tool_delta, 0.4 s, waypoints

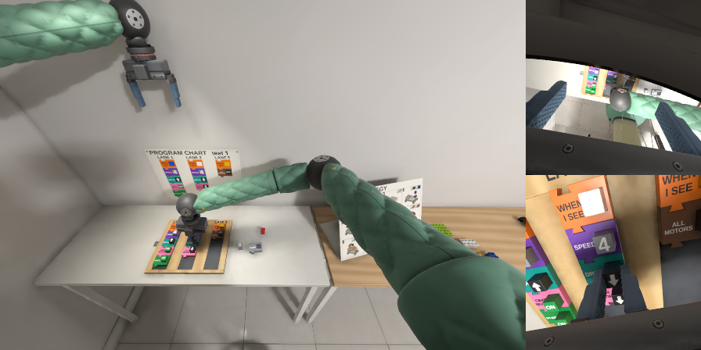R -297 711 422, -10 99 -9, 99 10 -1, 19. L -343 185 606, 0 100 0, 100 0 0, 110. Camera 760, 0 63 77, 100 0 0

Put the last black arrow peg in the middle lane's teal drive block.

R500500507492508500481 L499500500500500500500
